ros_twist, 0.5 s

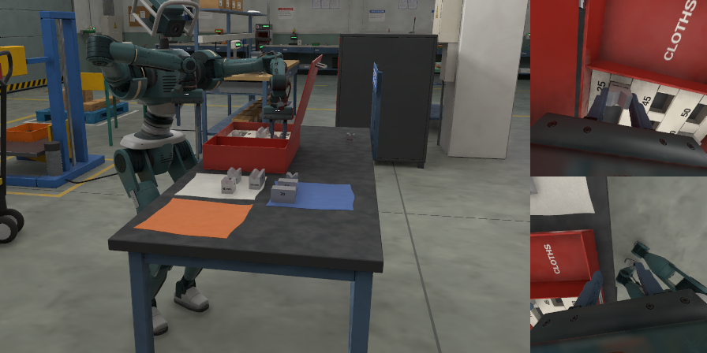R 345 -162 161, 0 0 -100, -76 -65 0, 59. L 540 122 88, 1 -1 -100, -87 -50 0, 35. Base. Camera 1757 -1412 503, -62 74 -28, 77 64 1

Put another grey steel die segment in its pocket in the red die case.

right_twist: {linear: {x: 0.000, y: 0.000, z: 0.000}, angular: {x: 0.00, y: 0.00, z: 0.00}}
right_gripper: {position: 0.059}
left_twist: {linear: {x: 0.001, y: 0.000, z: -0.007}, angular: {x: 0.00, y: 0.00, z: 0.00}}
left_gripper: {position: 0.000}
cmd_vel: {linear: {x: 0.000, y: 0.000}, angular: {z: 0.000}}
